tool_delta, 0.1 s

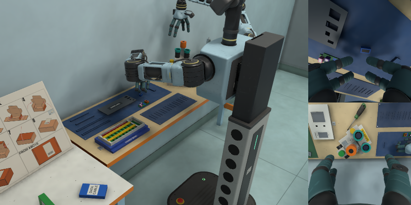R 168 584 1816, 0 100 0, -66 0 -75, 112, tips 19 -66 131, 19 66 131, -19 66 131, -19 -66 131. L -29 868 1582, 16 99 -4, 22 1 98, 23, tips 18 20 109, 19 -20 109, -19 -20 109, -19 20 109. Base. Camera 901, 2 51 86, 100 -3 0

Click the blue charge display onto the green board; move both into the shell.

R500500500 L504512506502500515501t500501500i500500500m500500500r500500500 B500500500
